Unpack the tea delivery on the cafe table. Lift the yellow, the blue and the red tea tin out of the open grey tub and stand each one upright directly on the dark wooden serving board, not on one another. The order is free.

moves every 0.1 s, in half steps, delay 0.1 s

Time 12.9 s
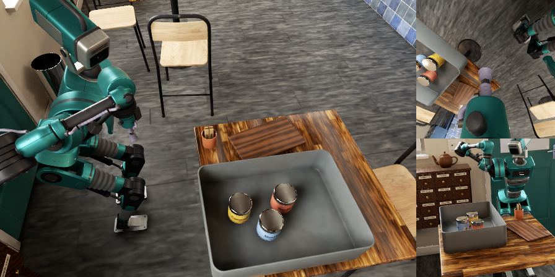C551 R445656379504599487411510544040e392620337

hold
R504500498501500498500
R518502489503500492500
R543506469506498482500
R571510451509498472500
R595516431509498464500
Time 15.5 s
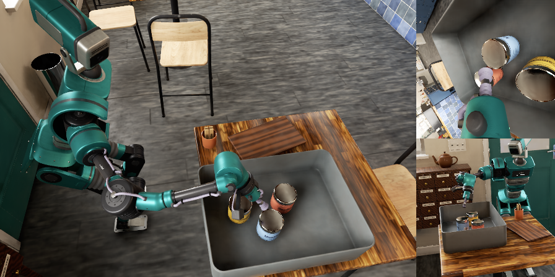C551 R539691340555581477417555495040e446668339

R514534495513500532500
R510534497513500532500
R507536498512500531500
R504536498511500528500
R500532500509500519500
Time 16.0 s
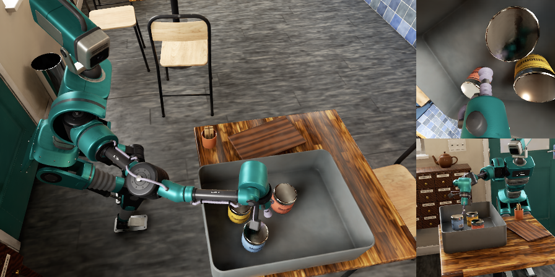C551 R542700339530595488405530499000e457667349

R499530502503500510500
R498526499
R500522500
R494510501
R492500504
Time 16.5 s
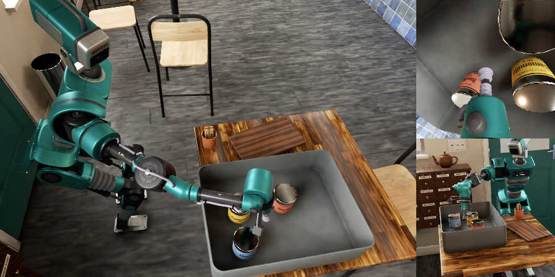C551 R541707340523597490403524500000e461668354

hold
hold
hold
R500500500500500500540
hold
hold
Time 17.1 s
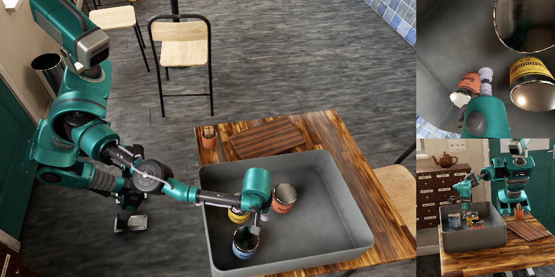C551 R541707340524597490403524500000e460668353

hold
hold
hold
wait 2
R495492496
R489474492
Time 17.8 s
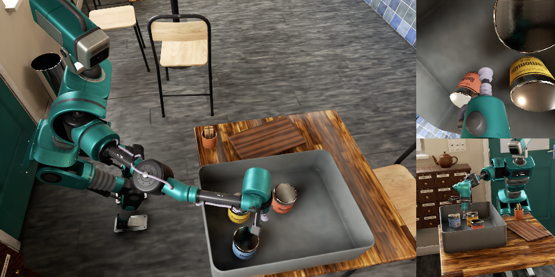C551 R541707340524597490403524500040e460668353

R472464477499500502500
R448462456498502503500
R433478446
R433504446498500503500
R452522460498500503460
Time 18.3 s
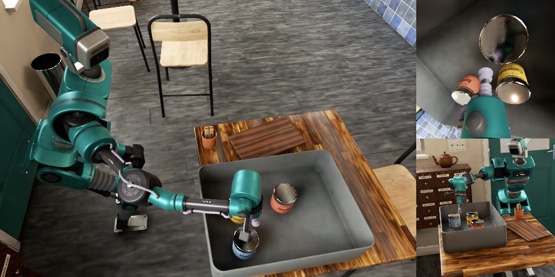C551 R528700330522597488403522500040e448667340

R480530483
R495530496
R500526500
R499518502
R495510504
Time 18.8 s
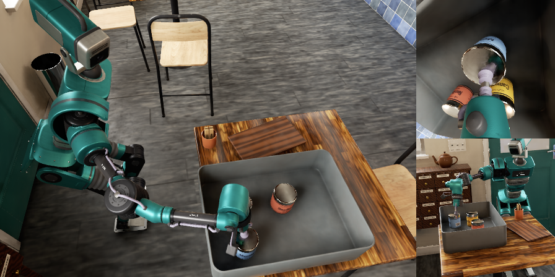C551 R524706326521597488402522500000e444670338

hold
R497508500
hold
hold
hold
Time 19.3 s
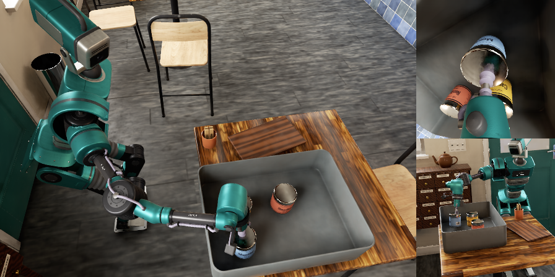C551 R523706327521597488402522500000e444670337

R501492498
R501472498500502500500
R500436500
R500410503498500499500
R502400511498498499500
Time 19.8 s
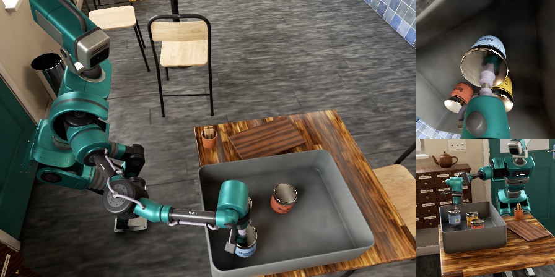C551 R523697327521597488402521501000e445665338

R505402521498496499500
R509412539498492496500
R514428555498490496500
R514454555498490499500
R512480544500490500500
